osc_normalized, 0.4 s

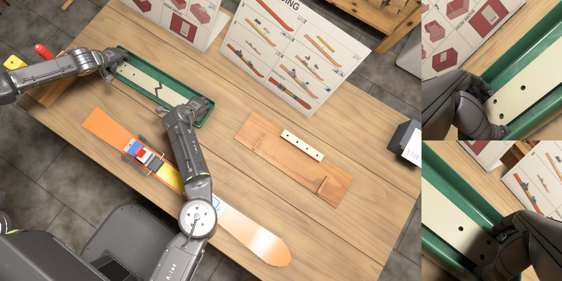R 659 62 17, 0 0 -100, 100 6 0, 50, tips 12 10 105, 18 72 106, 3 72 105, -11 72 102, -23 67 92. L 639 381 17, 0 0 -100, -100 -6 0, 50, tips 13 -10 105, 17 -72 106, 3 -72 105, -10 -72 103, -23 -67 92. Base. Camera 411 -167 972, 20 12 -97, 58 -81 2

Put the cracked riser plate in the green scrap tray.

[-0.009, 0.002, 0.313, 0.000, 0.000, 0.000, -0.57, -0.001, -0.055, 0.001, 0.000, 0.043, 0.000, 0.000, 0.040, 0.000, 0.000, 0.036, 0.000, 0.000, 0.055, -0.003, -0.008, -0.004, 0.308, 0.000, 0.000, 0.000, -0.57, -0.001, 0.056, 0.001, 0.000, -0.044, 0.000, 0.000, -0.042, 0.001, 0.000, -0.039, 0.000, -0.001, -0.052, -0.003, 0.000, 0.000, 0.000]
